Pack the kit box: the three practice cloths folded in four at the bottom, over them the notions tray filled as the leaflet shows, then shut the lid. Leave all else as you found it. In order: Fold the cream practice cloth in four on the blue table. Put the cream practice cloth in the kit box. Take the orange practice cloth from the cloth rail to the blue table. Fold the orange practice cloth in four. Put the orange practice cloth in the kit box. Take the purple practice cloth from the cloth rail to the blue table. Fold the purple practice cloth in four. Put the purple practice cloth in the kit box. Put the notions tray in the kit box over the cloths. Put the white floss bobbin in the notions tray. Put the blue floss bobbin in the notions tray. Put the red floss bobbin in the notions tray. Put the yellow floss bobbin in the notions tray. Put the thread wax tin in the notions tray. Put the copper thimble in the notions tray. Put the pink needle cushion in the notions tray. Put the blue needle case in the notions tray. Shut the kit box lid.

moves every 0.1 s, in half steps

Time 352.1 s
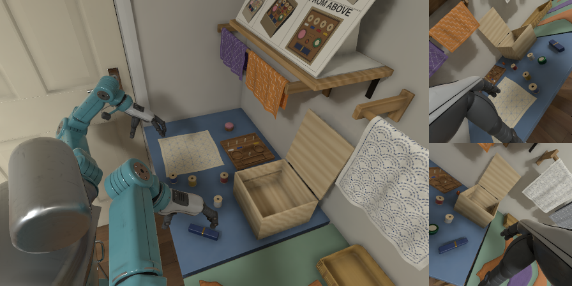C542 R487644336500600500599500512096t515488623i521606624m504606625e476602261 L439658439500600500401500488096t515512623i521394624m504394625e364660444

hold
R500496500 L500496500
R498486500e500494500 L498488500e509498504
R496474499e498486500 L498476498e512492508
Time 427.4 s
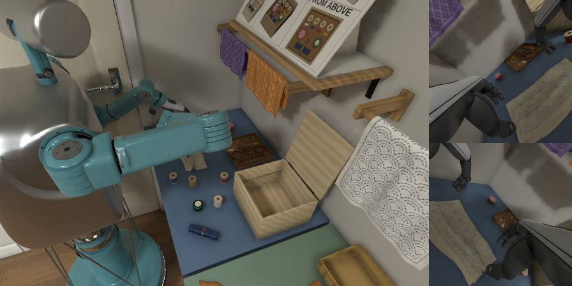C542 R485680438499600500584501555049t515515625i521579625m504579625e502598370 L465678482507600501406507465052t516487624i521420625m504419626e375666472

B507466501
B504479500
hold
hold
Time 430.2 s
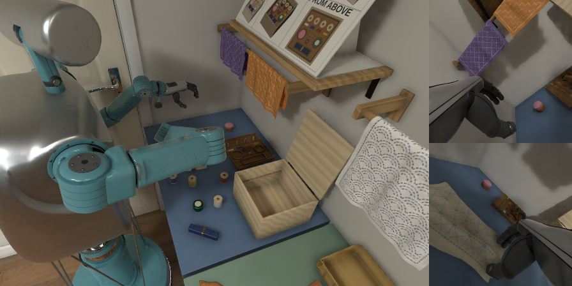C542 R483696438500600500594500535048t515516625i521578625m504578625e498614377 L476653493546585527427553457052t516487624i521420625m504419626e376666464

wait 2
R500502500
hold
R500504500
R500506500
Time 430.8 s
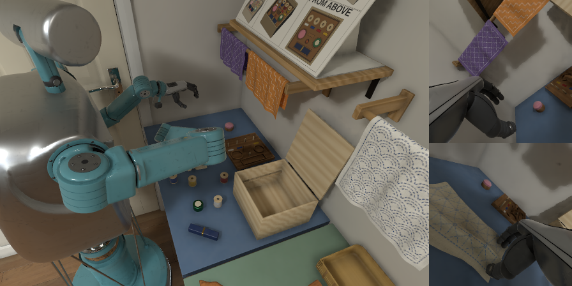C542 R483696438500600500594500535048t515516625i521578625m504578625e498615377 L476653493546585527427553457052t516487624i521420625m504419626e376666464

R500506500
R500504500
R500504500
R500506500
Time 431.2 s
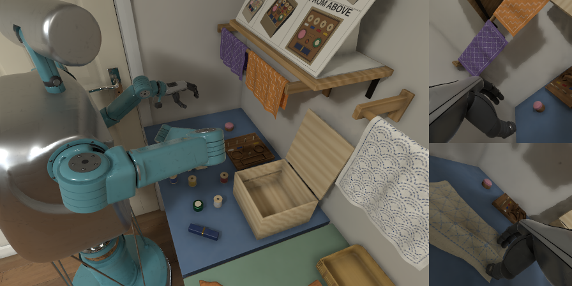C542 R483697438500600500594500535047t515516625i521578625m504578625e498615377 L476653493546585527427553457052t516487624i521420625m504419626e376666464

R500506500
R500506500
Rt501500500
Rm500500501
hold
hold
R500500500t501501500
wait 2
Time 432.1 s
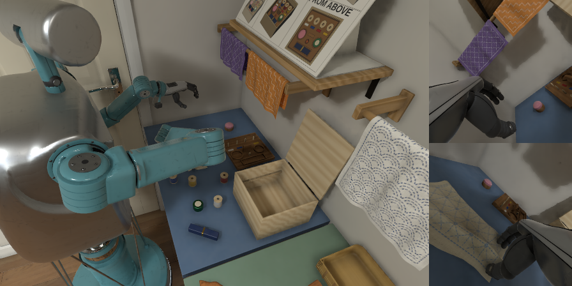C542 R483697438500600500594500535047t515516624i521578625m504577626e498615377 L476653493546585527427553457052t516487624i521420625m504419626e376666464

Rm500501500
R500500500
hold
Rm500501500
hold
Rt500498500i500502500m500503500
Rm500504500
Rt500497500i500503500m500505500
Rt500497500i500503500m500504500
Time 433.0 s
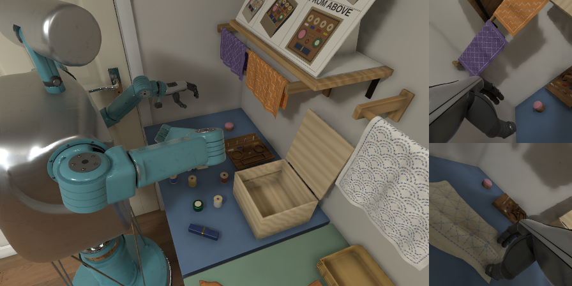C542 R483697438500600500594500535052t515514624i521580625m504582625e498615377 L476653493546585527427553457052t516487624i521420625m504419626e376666464

Ri500502500m500503500
Rm500501500
Rt500497500i500502500m500501500
hold
Ri500502500
hold
Rt500497500i500503500m500502500
hold
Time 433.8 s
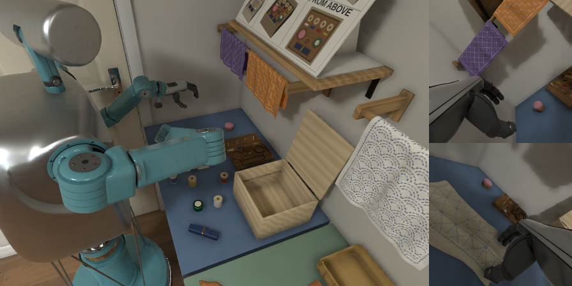C542 R483697438500600500594500535062t515509624i521585625m504585625e498615377 L476653493546585527427553457052t516487624i521420625m504419626e376666464

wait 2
Rt500498500i500502500m500503500
hold
Rt500498500
hold
Rt500497500i500503500m500502500
hold
Ri500502500m500502500
